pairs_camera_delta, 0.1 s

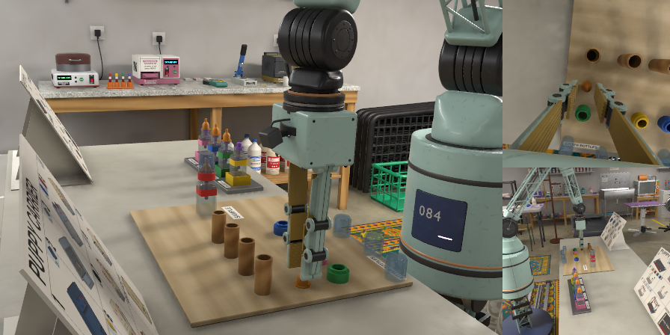R 84 143 856, -3 97 26, -38 -25 89, 36. Base. Camera 418, 3 -96 -26

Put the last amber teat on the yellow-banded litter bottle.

position x=+0 y=+14 z=+4 rotation rx=+0.0 ry=+0.1 rz=-0.2 | base forward=+0 left=+0 turn_left=+0.0
